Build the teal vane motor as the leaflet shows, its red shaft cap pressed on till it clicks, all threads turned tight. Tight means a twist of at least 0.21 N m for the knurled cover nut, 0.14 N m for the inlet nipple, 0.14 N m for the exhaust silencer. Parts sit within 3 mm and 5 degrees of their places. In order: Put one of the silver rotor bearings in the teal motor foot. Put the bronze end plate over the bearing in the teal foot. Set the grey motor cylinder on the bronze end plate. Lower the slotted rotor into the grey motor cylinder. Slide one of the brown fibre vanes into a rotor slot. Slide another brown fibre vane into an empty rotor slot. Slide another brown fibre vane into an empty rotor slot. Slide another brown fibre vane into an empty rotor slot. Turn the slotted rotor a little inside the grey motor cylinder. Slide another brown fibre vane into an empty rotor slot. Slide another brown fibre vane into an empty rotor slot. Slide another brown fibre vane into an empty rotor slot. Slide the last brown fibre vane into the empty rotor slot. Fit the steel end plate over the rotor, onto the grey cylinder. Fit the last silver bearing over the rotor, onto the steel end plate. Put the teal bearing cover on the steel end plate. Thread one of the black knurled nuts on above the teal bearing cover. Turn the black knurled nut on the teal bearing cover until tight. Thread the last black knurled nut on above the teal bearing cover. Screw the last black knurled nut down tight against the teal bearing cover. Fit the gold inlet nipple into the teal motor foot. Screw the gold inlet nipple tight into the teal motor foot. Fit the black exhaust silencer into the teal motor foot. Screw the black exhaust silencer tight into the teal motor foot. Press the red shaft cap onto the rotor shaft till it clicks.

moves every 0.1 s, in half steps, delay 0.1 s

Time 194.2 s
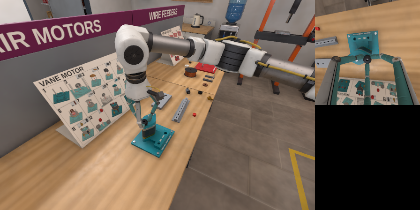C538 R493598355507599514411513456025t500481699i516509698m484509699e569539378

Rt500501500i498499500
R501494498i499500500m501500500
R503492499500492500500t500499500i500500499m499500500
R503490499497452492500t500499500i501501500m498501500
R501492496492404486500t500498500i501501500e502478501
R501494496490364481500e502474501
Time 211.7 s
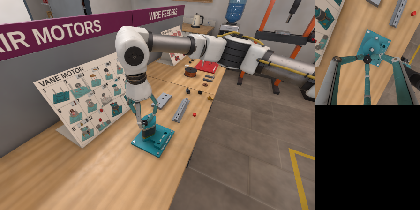C538 R493599355508599513576503435024t500482699i516509699m484509699e570536378

R501500498513664522500
R501500498515664523500i494496498m506495498
R503498499515664523500
R503498499513664522500
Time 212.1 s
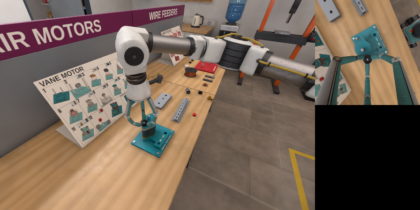C538 R493599355507599513497514401023t500482699i516509699m485509699e570537378

R503498499513664522500e498502499
R503500499513656522500
R501500498509614516500
R501498498505566508500
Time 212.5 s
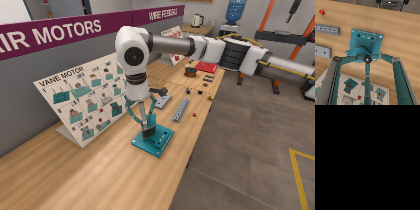C538 R493599355507599514422514440023t500482699i516509699m484509699e570538378

R503498499503528503500
hold
hold
hold
